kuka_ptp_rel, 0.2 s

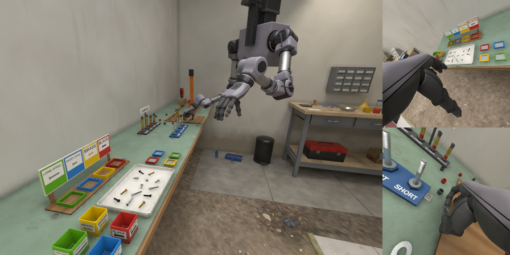R joints -15 9 88 -22 -47 55, 367 -390 20, 0 0 -100, 77 -63 0, 13, tips 15 27 108, 23 66 109, 5 44 66, -12 41 58, -27 39 53. L joints 25 25 91 25 -79 1, 593 425 283, 0 0 -100, -100 0 0, 96, tips 15 12 123, 26 -105 124, 5 -106 125, -16 -106 122, -40 -102 103. Torso joints 647. Base. Camera 1080 1004 464, -45 -84 -31, -88 47 2

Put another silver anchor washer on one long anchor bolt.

R: PTP_REL {A1 -1.53, A2 1.16, A3 8.91, A4 2.89, A5 -7.06, A6 -2.80}
R: GRIP(0.0)
R: SET_little({little_x -0.1, little_y 1.0, little_z -0.8})
